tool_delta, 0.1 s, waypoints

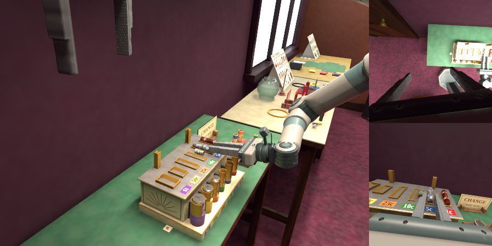R 133 517 895, -84 21 50, 51 0 86, 25. L -123 88 415, 0 100 0, 34 0 94, 128. Base. Camera 673, 2 43 90, 100 -4 0

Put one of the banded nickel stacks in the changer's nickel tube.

R493500505500502500500 L500500500500500500500 B500501500
